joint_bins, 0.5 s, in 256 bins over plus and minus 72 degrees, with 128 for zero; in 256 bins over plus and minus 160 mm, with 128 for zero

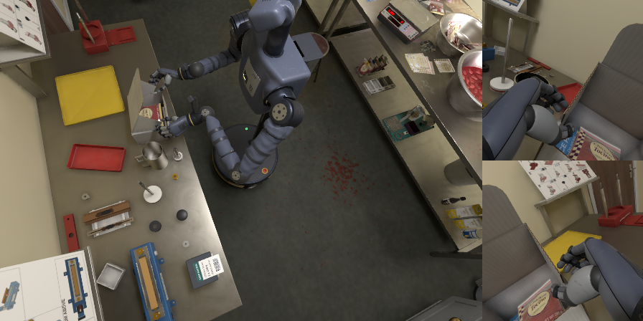R joints -11 24 -14 132 -28 -55 111, 507 -225 1019, 79 40 -46, 52 -84 17, 28, tips 15 25 124, 21 68 125, 4 68 125, -13 69 121, -27 70 109. L joints 39 22 -76 115 -28 -82 141, 533 -25 1019, 66 -59 -47, -72 -67 -17, 28, tips 15 -25 125, 21 -68 125, 4 -68 125, -13 -69 121, -28 -71 109. Torso joints 776. Base. Camera 493 570 2062, -22 -27 -94, -92 36 11

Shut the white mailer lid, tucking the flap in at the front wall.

126 148 136 120 139 150 127 73 128 128 128 128 128 128 128 128 128 128 128 128 128 128 128 135 142 124 140 127 142 120 74 128 128 128 128 128 128 128 128 128 128 128 128 128 128 128 129 128 128 128
